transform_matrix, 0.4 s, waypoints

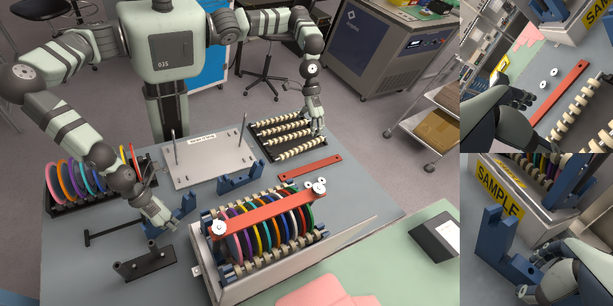R 573 -160 32, -9 27 -96, 95 31 0, 36, tips 13 15 104, 20 64 105, 5 63 105, -8 34 56. L 451 397 123, 0 0 -100, -100 1 0, 81, tips 13 10 103, 18 -89 104, 3 -89 105, -11 -90 102. Base. Camera 900 -179 734, -54 32 -77, 41 91 9
right matrix: -0.298 0.950 -0.090 0.573 0.912 0.312 0.265 -0.160 0.280 -0.003 -0.960 0.032; gripper: 0.036; thumb: 0.013 0.015 0.104; index: 0.020 0.064 0.105; middle: 0.005 0.063 0.105; ring: -0.008 0.034 0.056
left matrix: -0.009 -1.000 -0.003 0.451 -1.000 0.009 -0.002 0.397 0.002 0.003 -1.000 0.123; gripper: 0.081; thumb: 0.013 0.010 0.103; index: 0.018 -0.089 0.104; middle: 0.003 -0.089 0.105; ring: -0.011 -0.090 0.102
base: 0.000 0.000 0.000

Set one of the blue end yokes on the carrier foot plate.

right matrix: -0.298 0.950 -0.091 0.572 0.912 0.311 0.266 -0.160 0.281 -0.004 -0.960 0.030; gripper: 0.024; thumb: 0.013 0.021 0.105; index: 0.020 0.057 0.105; middle: 0.005 0.058 0.105; ring: -0.009 0.034 0.055
left matrix: -0.009 -1.000 -0.003 0.451 -1.000 0.009 -0.001 0.397 0.002 0.003 -1.000 0.123
